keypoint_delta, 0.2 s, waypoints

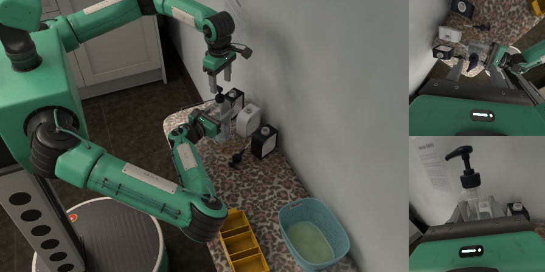R 8 965 1055, 69 0 72, 72 0 -69, 56. L 2 834 1032, -1 100 0, -62 0 -78, 64. Base. Camera 1882, -4 72 69, 100 6 0

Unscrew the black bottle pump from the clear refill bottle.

R500499500505500495495500504 L500500500 B500500500
